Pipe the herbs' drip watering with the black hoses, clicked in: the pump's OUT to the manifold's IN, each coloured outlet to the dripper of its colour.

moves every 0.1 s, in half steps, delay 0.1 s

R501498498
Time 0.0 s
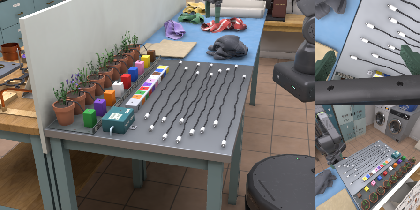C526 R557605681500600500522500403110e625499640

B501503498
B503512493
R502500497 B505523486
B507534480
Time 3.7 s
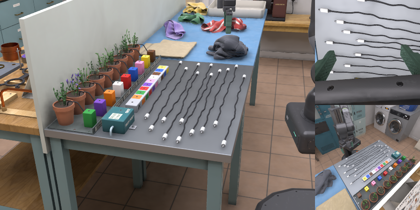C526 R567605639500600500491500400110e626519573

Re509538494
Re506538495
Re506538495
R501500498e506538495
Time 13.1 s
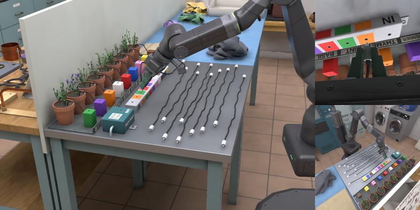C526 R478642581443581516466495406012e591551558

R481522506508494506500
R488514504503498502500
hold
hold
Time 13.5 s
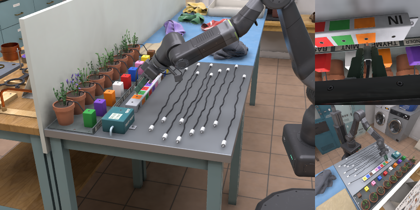C526 R474645582439577518471500404012e588553558

hold
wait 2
R503498502
hold
hold
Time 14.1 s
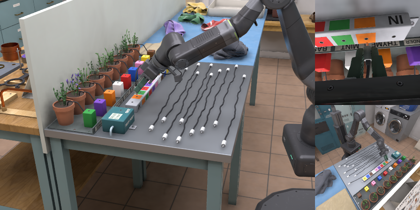C526 R475645582440577519471500404012e588553558

hold
R501504498
R501510498
R500514500
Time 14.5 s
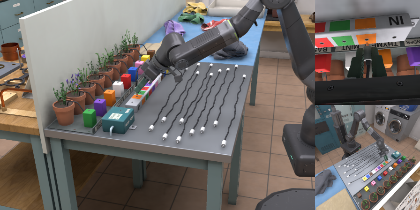C526 R474646582440577519471500404012e587553558

R502514501
R503520499499500497500
R504530501499500494500
R506540499497500493500
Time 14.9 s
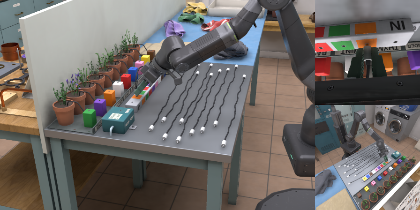C526 R474648582439577519471500404012e586554558

R506550499497500491500
R506550499
R506542499
R503528499497500493500
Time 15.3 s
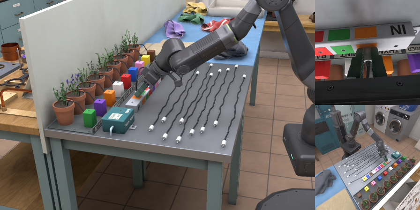C526 R474650582439577518471500404012e585555558

R503510499499500497500
R503500499500500500500
R503490499502500501500
hold
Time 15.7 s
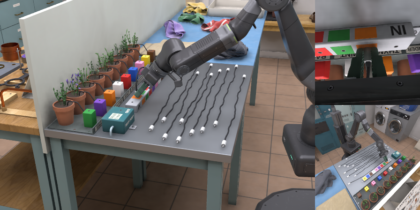C526 R474650582439577518471500404012e586555558

R503488499
hold
hold
R503488499501500503511
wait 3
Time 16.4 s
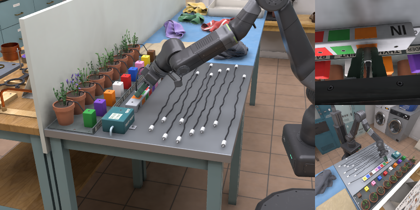C526 R474650582439577518471500404012e586554558

hold
hold
R514486497501500498500
R540452491502498497500
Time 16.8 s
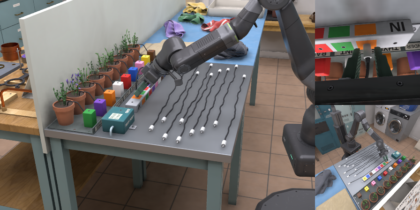C526 R475649582439577519471500404023e588553558

R555430494504494491500
R555430504508488481500
R548436511511482474497
R546442517512478472500
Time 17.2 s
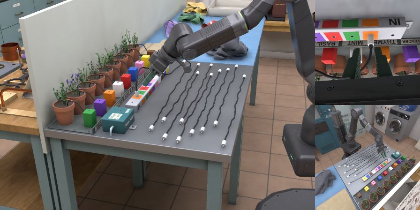C526 R485635582445581519478507403023e600546558

R542450527512478472500
R540462537514480473500
R534478550515480471500
R527490562513480470500
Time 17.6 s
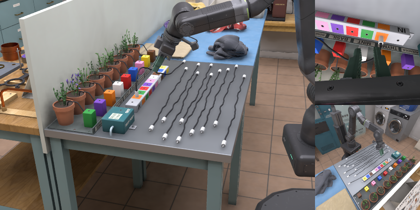C526 R494625588459589519497520402020e604545560

R523500572512480472500
R525506577514480473500
R523508579514480473500
R522510578514480473500
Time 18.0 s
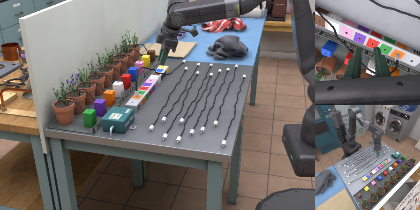C526 R499625604476594523517528405020e598548565

R521510580514480473500
R522508581515480471500
R522508581515480471500
R521508580514480473500
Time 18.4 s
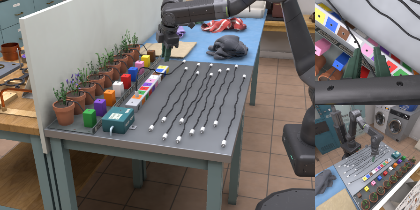C526 R503628622492595530538531413020e590552571

R521508580514480473500
R522506581514480473500
R521506580514480473500
R519506581515480474500
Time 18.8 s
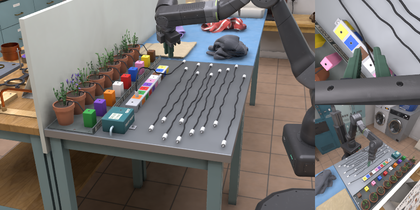C526 R508629640506592539557529423020e584558578

R521508580515480474500
R522510578514480473500
R521516575514480473500
R522524571514480473500
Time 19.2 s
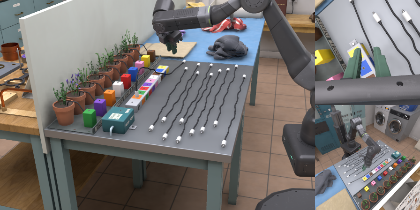C526 R512632657517585550573523436020e579563585

R524528567514480473500
R526534564514478473500
R527540562514478473500
R525542559515480474500
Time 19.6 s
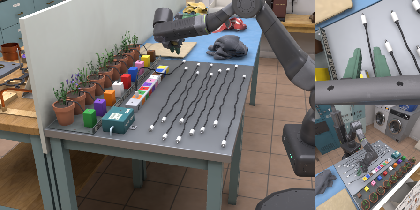C526 R517639672525575561586512450020e576569591

R525544556513482477500
R524542550510486482500
R518530537506492487500
R507512515503496495500
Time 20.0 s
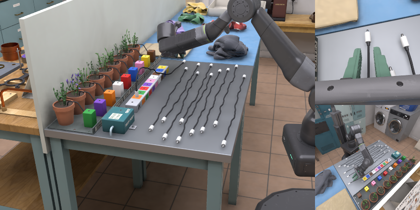C526 R522649685529565570592500462020e573574597

R502500501
hold
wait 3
R502496497
hold
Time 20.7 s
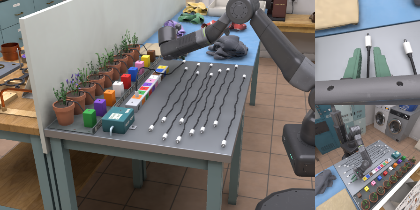C526 R522650686528564571593500463020e573574597

hold
hold
R513514523500502500500
R523530545500504500500
R523536545
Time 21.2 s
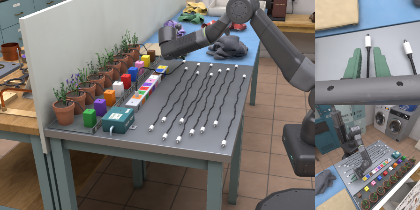C526 R524652689529564571592500461020e573576600

R514530529
R507518512
R503510502
hold
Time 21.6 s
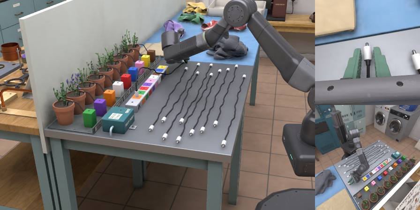C526 R526658695530564570592500461020e572579603

hold
R503500499500502500480
hold
R501500498500500500500
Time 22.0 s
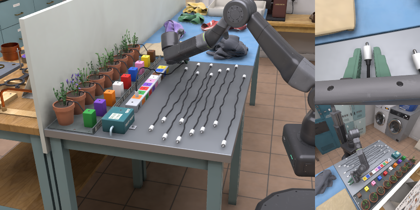C526 R526658695530564570592500460020e572579603

hold
R501500498
hold
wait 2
R498462489497506508500
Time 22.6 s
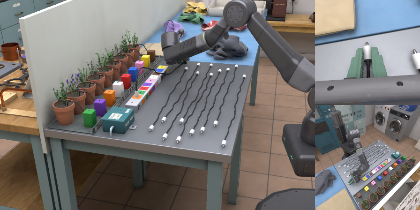C526 R526658695530564571592500461012e572579603

R491428477491512516500
R481424450490516522500
R471444429489518526500
R464452417488520528500
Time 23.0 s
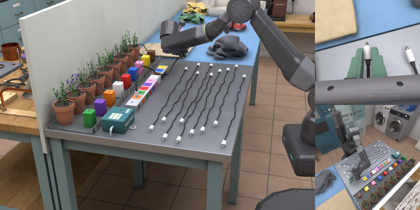C526 R523646687528572564587509452012e576572597

R464454417486520527500
R464456417486520527500
R463458416486520527500
R463458416486520527500
